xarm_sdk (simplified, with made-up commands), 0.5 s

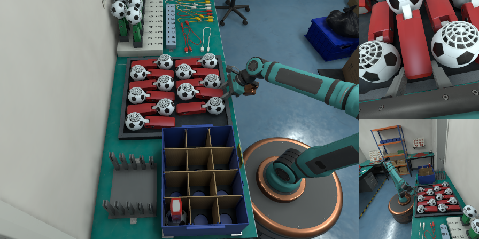R 435 -252 41, 63 3 -78, 8 -100 2, 48. Base. Camera 596 547 1014, 2 -55 -83, -100 -4 0
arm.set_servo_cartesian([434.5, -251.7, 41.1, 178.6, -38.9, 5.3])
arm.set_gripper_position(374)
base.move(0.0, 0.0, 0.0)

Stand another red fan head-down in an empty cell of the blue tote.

arm.set_servo_cartesian([408.0, -211.6, 184.7, 136.9, -42.9, 39.7])
arm.set_gripper_position(297)
